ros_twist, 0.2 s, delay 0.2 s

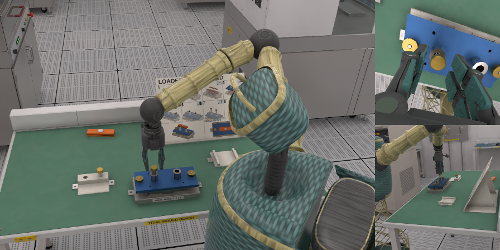R 563 -224 141, -1 0 -100, -74 -67 0, 40. Base. Camera -134 755 1122, 41 -72 -56, -86 -51 3

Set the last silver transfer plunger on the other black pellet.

twist: {linear: {x: 0.212, y: 0.071, z: -0.012}, angular: {x: 0.00, y: 0.00, z: 0.00}}
gripper: {position: 0.040}
cmd_vel: {linear: {x: 0.000, y: 0.000}, angular: {z: 0.00}}
